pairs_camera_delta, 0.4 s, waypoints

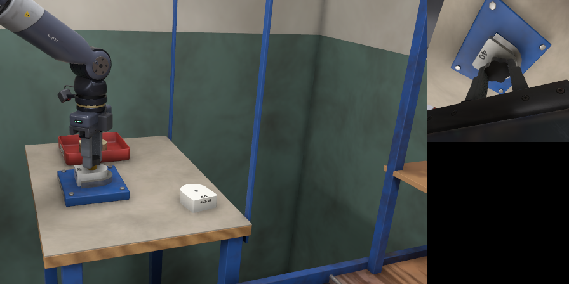R -279 40 1118, -7 94 33, 26 -30 92, 34. Camera 1296, 7 -94 -33

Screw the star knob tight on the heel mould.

position x=-1 y=-2 z=+1 rotation rx=-3.5 ry=+48.5 rz=+16.8 grip=-34
